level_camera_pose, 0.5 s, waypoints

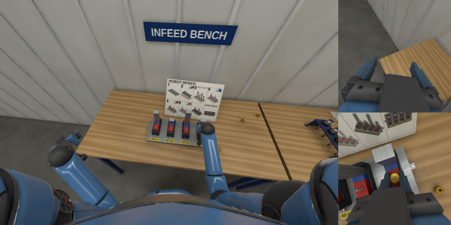R 233 769 430, 14 87 47, 96 0 -28, 27. L -517 586 275, -56 60 57, 68 -5 73, 94. Base. Camera 851, 0 79 61, 100 0 0
R558692358514587547596500472027 L371646319444560557568495573094 B500500500

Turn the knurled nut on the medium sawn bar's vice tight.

R558692358548587514528500404000
